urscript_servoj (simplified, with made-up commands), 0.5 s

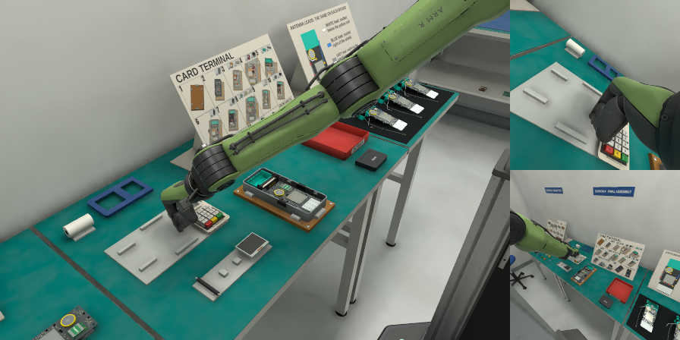R joints 15 38 46 -57 80, 404 -618 837, 0 0 -100, 2 -100 0, 0, tips 21 44 80, 17 47 124, 6 43 74, -10 40 66. Torso joints 859. Base. Camera 804 -77 1443, -63 -52 -57, -64 77 0
servoj([0.2620, 0.6627, 0.7967, -0.9957, 1.3978])
rq_move(255)
set_thumb([0.021, 0.044, 0.080])
set_index([0.017, 0.047, 0.124])
set_middle([0.006, 0.043, 0.074])
set_ring([-0.010, 0.040, 0.066])
set_torso([0.859])
set_base([0.000, 0.000, 0.0000])

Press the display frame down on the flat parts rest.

servoj([0.2519, 0.6625, 0.8031, -0.9950, 1.4038])
set_thumb([0.021, 0.044, 0.081])
set_index([0.017, 0.048, 0.125])
set_ring([-0.010, 0.040, 0.067])
set_torso([0.862])
